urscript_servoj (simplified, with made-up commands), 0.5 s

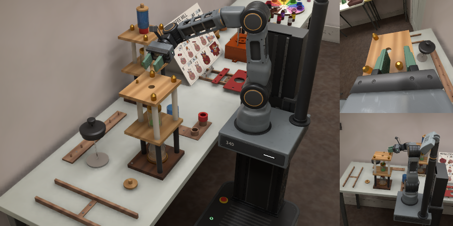R joints 79 -1 116 78 75 69, 305 -340 1238, 96 3 -29, 2 -100 -2, 36. Torso joints 524. Base. Camera 1491 477 2006, -70 -44 -57, -51 86 -3
servoj([1.3851, -0.0168, 2.0225, 1.3622, 1.3084, 1.2057])
rq_move(157)
set_torso([0.524])
set_base([0.000, 0.000, 0.0000])

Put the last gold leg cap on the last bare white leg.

servoj([1.2552, -0.0304, 1.7874, 0.9256, 1.2414, 1.6200])
set_base([0.000, 0.000, 0.0001])
